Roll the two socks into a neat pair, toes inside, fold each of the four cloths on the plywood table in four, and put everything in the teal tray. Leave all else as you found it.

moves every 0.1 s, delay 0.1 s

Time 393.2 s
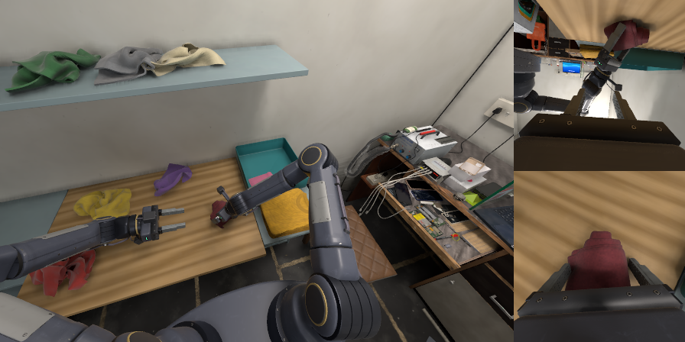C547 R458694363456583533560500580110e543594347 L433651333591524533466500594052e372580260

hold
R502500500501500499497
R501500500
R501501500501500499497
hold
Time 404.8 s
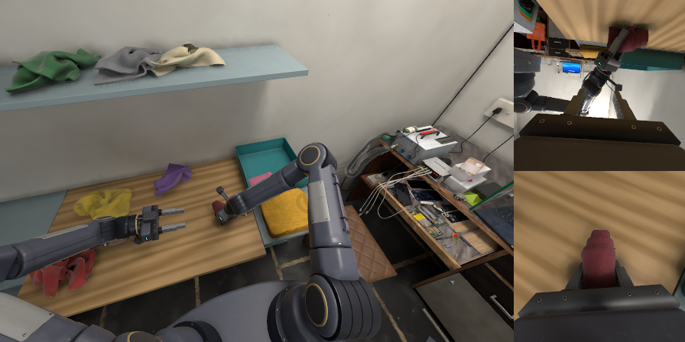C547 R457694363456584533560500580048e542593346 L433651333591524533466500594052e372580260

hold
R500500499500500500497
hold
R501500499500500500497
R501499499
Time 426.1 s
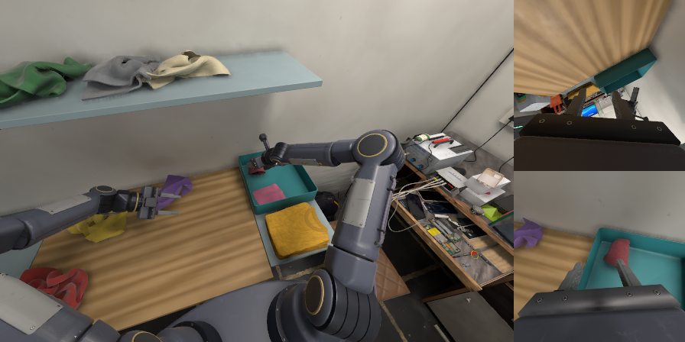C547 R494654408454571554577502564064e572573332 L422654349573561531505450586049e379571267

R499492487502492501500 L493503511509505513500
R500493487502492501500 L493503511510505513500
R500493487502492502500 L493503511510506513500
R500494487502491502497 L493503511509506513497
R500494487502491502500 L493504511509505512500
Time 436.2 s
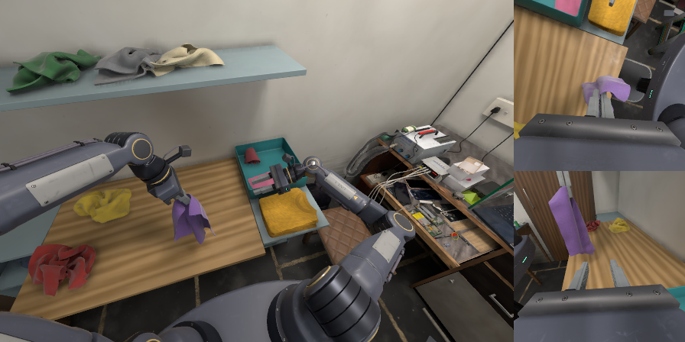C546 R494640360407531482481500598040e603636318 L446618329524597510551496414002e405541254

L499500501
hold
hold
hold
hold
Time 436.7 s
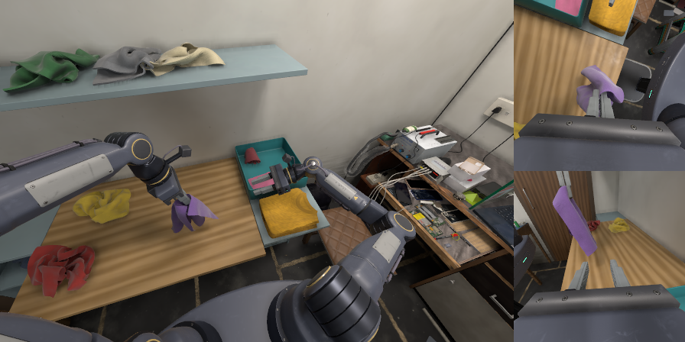C547 R494641359407531482481500598040e604636316 L446618329524597509551496414002e405541252

hold
hold
hold
hold
hold
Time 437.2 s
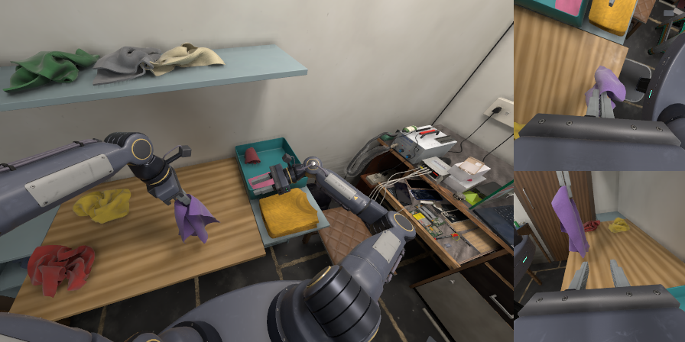C547 R494641359407531482481500598040e604636316 L446618329524597509551496414002e405541252

hold
hold
hold
hold
hold
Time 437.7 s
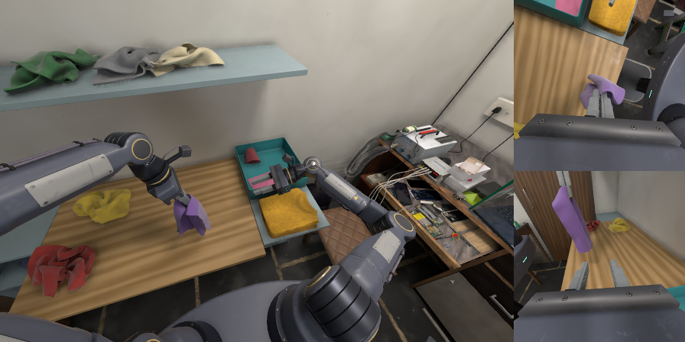C547 R494641359407531482481500598040e604636316 L446618329524597509551496414002e405541252

hold
hold
hold
hold
hold
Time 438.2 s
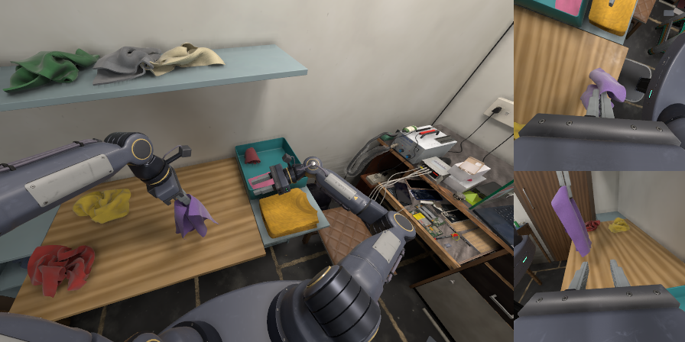C547 R494641359407531482481500598040e604636316 L446618329524597509551496414002e405541252

hold
hold
hold
hold
hold
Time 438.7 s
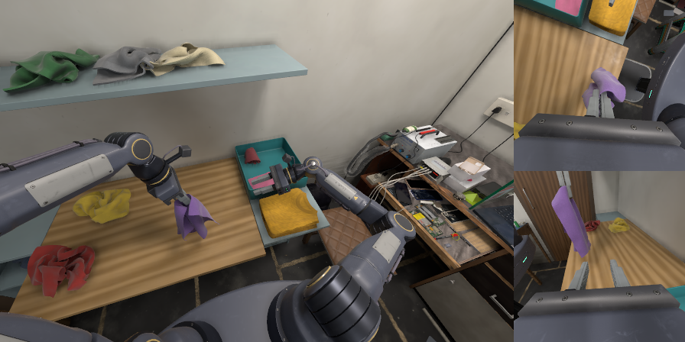C547 R494641359407531482481500598040e604636316 L446618329524597509551496414002e405541252

hold
hold
hold
hold
hold
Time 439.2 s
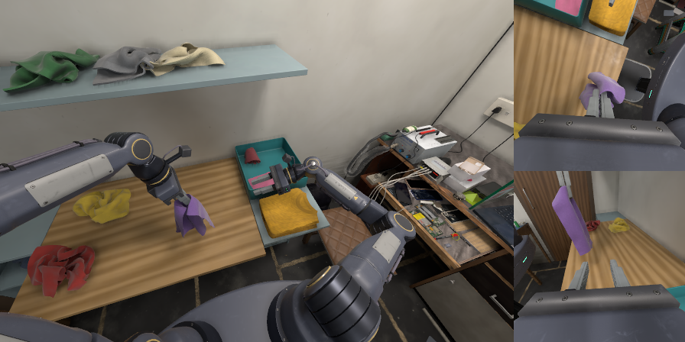C547 R494641359407531482481500598040e604636316 L446618329524597509551496414002e405541252

hold
hold
hold
hold
hold
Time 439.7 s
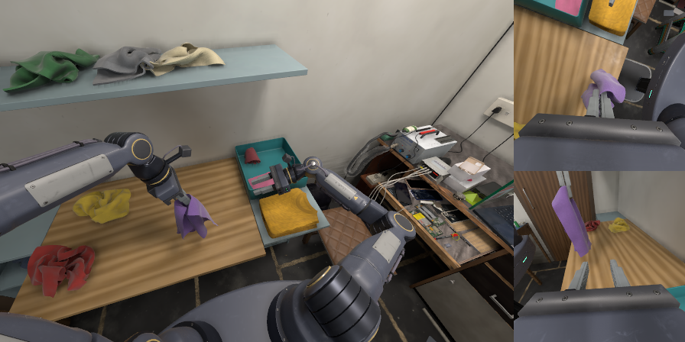C547 R494641359407531482481500598040e604636316 L446618329524597509551496414002e405541252

hold
hold
hold
hold
hold
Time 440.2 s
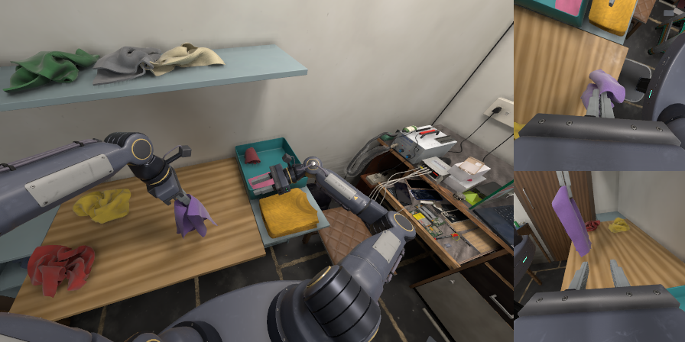C547 R494641359407531482481500598040e604636316 L446618329524597509551496414002e405541252

hold
hold
hold
hold
hold
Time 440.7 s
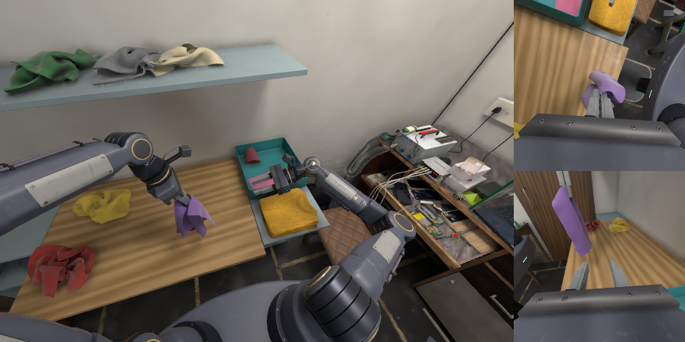C547 R494641359407531482481500598040e604636316 L446618329524597509551496414002e405541252

hold
hold
hold
hold
hold
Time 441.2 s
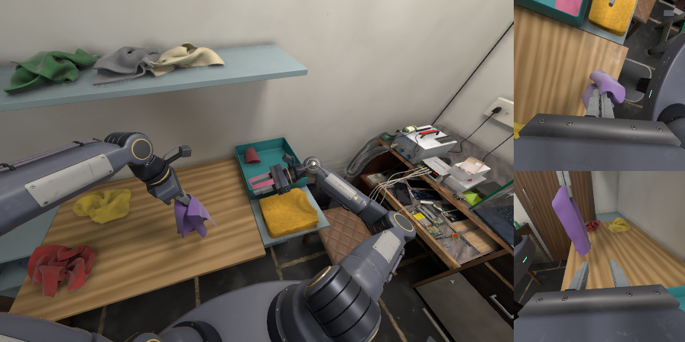C547 R494641359407531482481500598040e604636316 L446618329524597509551496414002e405541252

L499495500500493500500
L498492501500487500500
L498490502500484500500
L497490502500484500500
L497490502500484500500
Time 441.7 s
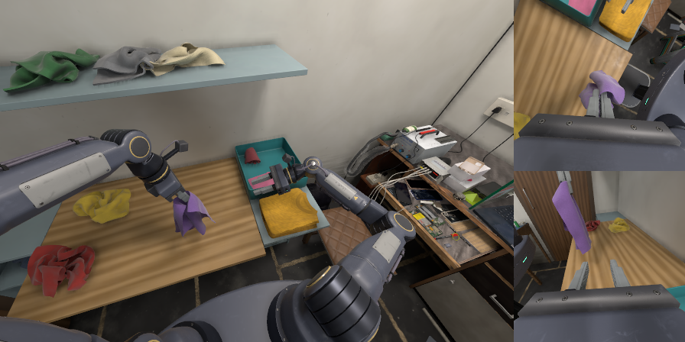C547 R494641359407531482481500598040e604636316 L445615330522597513566495425002e407539250

L498490502500484500500
L498490502501484500500
L497490502501484500500
L498490502500484500500
L498490502500484500500
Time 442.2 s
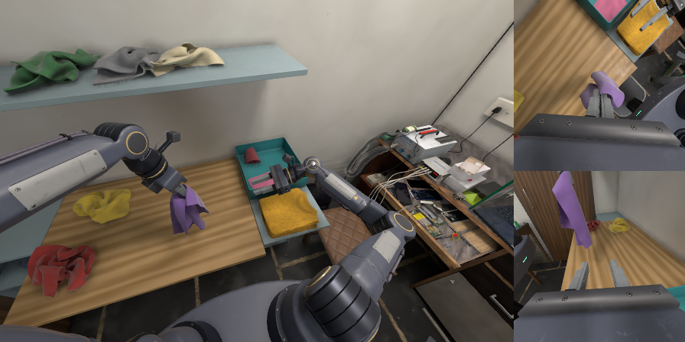C547 R494641359407531482481500598040e604636316 L444610332517597520586496450002e410537247

L498490502500484500500
L497490501500484500500
L497490502500484500500
L497490502500484500500
L498490502500484500500
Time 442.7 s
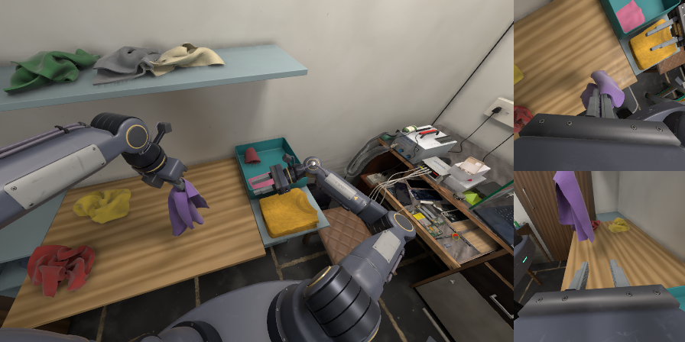C547 R494641359407531482481500598040e604636316 L443605333511597524597496474002e412536246

L498491502500484500500
L497491502500484500500
L497490502500484500500
L498490502500484500500
L498491501500486500500
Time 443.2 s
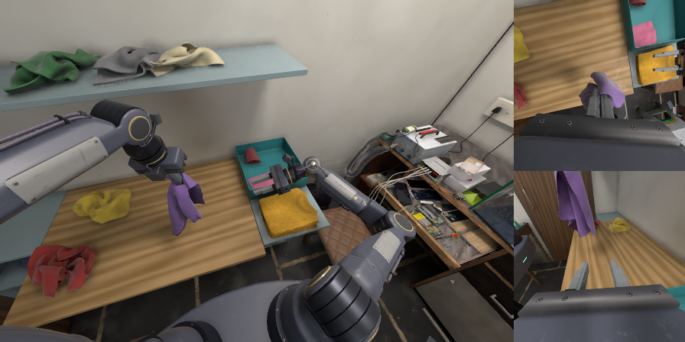C547 R494641359407531482481500598040e604636316 L442600335503597526600496504002e413536246

L498494500500491500500
hold
hold
hold
hold
